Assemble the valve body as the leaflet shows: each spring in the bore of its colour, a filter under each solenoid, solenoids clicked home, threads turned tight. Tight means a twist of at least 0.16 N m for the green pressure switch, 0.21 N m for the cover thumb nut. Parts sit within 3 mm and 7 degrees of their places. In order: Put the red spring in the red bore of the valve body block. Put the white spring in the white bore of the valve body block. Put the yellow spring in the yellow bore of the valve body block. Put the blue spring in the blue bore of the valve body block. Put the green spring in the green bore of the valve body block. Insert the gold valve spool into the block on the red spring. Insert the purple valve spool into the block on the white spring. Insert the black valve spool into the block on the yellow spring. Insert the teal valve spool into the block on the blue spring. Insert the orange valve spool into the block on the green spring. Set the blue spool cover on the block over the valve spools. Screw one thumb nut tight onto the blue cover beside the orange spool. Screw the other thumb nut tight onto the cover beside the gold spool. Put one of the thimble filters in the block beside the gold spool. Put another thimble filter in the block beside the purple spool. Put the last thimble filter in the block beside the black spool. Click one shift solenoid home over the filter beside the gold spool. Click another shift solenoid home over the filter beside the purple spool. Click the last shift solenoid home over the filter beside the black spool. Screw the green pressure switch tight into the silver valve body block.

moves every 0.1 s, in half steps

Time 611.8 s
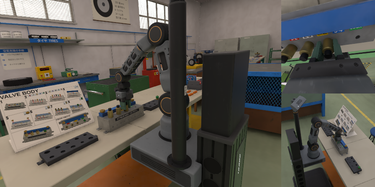C514 R474580479500600500566500575029e527480435

R500504500
R500496500500500500500
R500494500
hold
hold
R500498500
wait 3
R500500500500500500510
R500500500500500500509
hold
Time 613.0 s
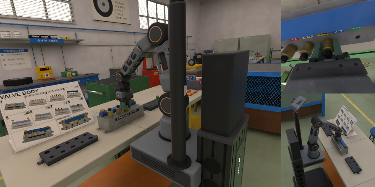C514 R474580479500600500566500575029e527480435

hold
R500498500
R500484500
R500468500
R501456499
